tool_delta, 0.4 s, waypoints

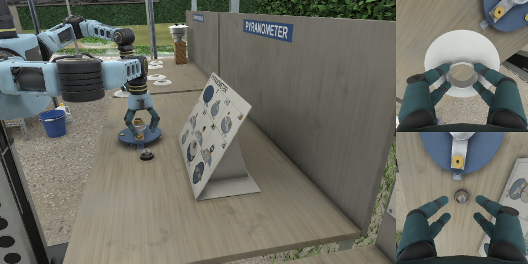R -206 392 922, 0 100 1, 94 0 33, 47, tips 18 -31 131, 19 32 131, -19 30 131, -19 -30 131. L -319 331 1273, 0 100 0, -55 0 -84, 40, tips 20 28 130, 19 -28 131, -19 -28 131, -19 28 131. Base. Camera 498, -1 41 91, 100 3 0

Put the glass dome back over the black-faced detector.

R482499535501499500501t500500500i500501500m500500500r500500500 L500500500500500500485t499475491i495538483m495538481r495462483
